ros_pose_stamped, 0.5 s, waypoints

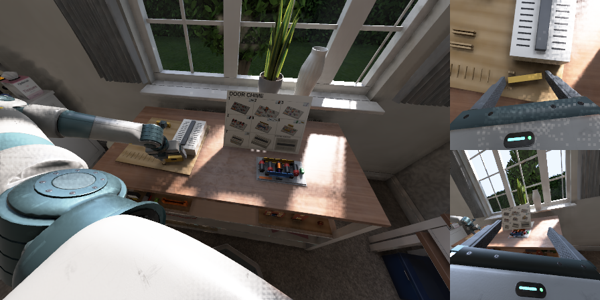R 279 -444 315, 77 63 -7, 57 -73 -38, 128. L 396 501 40, 29 20 -93, 57 -82 0, 108. Base. Head 30 50. Camera 118 39 651, 56 32 -76, 49 -87 0
right_pose: {position: {x: 0.2793, y: -0.4441, z: 0.3147}, orientation: {x: -0.724, y: -0.107, z: -0.584, w: 0.351}}
right_gripper: {position: 0.1280}
left_pose: {position: {x: 0.3959, y: 0.5009, z: 0.0403}, orientation: {x: -0.939, y: -0.292, z: -0.174, w: 0.054}}
left_gripper: {position: 0.1084}
base: {forward: 0.0000, left: 0.0000, turn_left: 0.000}
head: {pan: 0.516, tilt: 0.865}

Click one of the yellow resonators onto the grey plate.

right_pose: {position: {x: 0.2796, y: -0.4443, z: 0.3146}, orientation: {x: -0.724, y: -0.107, z: -0.584, w: 0.351}}
left_pose: {position: {x: 0.3959, y: 0.5010, z: 0.0387}, orientation: {x: -0.939, y: -0.291, z: -0.174, w: 0.053}}
left_gripper: {position: 0.0787}
base: {forward: 0.0000, left: 0.0001, turn_left: -0.001}
head: {pan: 0.514, tilt: 0.865}
